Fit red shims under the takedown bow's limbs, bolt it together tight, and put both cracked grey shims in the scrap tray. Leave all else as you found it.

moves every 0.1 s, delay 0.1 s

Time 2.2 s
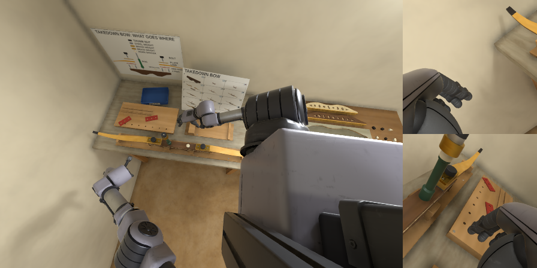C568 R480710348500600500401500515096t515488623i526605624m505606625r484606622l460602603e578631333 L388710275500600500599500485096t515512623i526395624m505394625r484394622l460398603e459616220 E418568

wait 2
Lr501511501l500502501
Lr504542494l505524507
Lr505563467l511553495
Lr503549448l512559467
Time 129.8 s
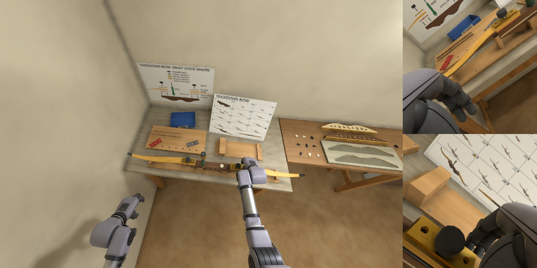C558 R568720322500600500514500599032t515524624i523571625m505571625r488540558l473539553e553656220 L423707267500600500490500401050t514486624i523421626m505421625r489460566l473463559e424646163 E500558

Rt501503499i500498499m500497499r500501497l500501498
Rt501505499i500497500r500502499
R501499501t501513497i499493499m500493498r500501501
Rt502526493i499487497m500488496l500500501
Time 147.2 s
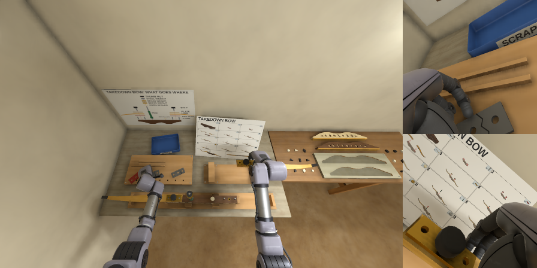C558 R572694325501600500500500600033t515523624i523571625m505570625r488543556l472540551e560657222 L422740322500600500551500414019t515477608i523432609m505456564r488458557l472461552e445655230 E500558

Lt500502500i500498500
Lt500504500i500496500
Lt500504500i500494500m500501503r500501503l500501502
Lm500500506r500501505l500501504
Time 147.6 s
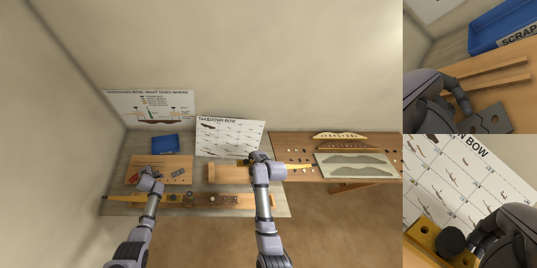C558 R572694325501600500500500600033t515523624i523571625m505570625r488543556l472540551e560657222 L422740322500600500551500414025t515482608i523428609m505456565r488458558l473461553e445655230 E500558

Li500497500m500501507r500501506l500501505
L500498500m500500506r500501505l500501504
L500489501t500501500i500498500m500500504l500501503
L499479500r500500502
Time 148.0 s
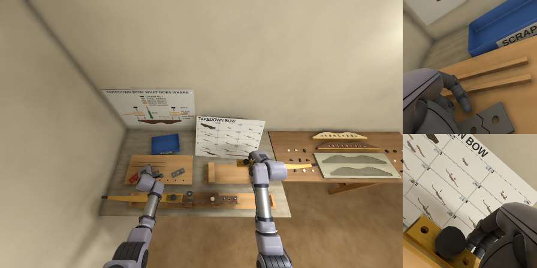C558 R572694325501600500500500600033t515523624i523571625m505570625r488543556l472540551e560657222 L422738322500600500551500414028t515483608i524424609m505456573r489460565l473463558e446656229 E500558

L495475499500498500500i500499500l500500501
L487479496500495500500r500500501
L475486494500490501500
L464492491499486500500
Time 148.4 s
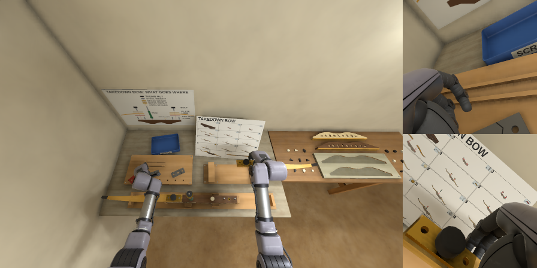C558 R572694325501600500500500600033t515523624i523571625m505570625r488543556l472540551e560657222 L416729321500600500558500418029t515484608i524423609m505456574r489460566l473463559e443657224 E500558

L460495490499485500500
L459495490500484500500
L459496489500484500500
L461496490500485501500
